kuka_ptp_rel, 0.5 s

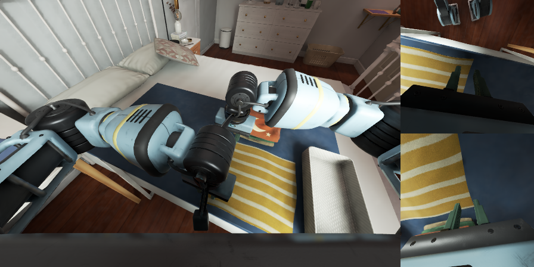R joints 113 29 -84 104 -100 95 -81, 500 -109 836, 4 -4 -100, 43 90 -2, 30. L joints 112 10 -87 122 -97 96 -93, 318 -19 835, -1 -1 -100, 41 91 -1, 30. Torso joints 338. Base. Head 0 52. Camera 212 0 1232, 62 0 -78, 0 -100 0

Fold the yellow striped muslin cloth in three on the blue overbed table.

R: PTP_REL {A1 -1.25, A2 -0.39, A3 -0.80, A4 -0.65, A5 -1.43, A6 -1.15, A7 -0.16}
L: PTP_REL {A1 -1.43, A2 0.12, A3 -1.48, A4 -0.11, A5 -2.23, A6 -1.21, A7 0.31}
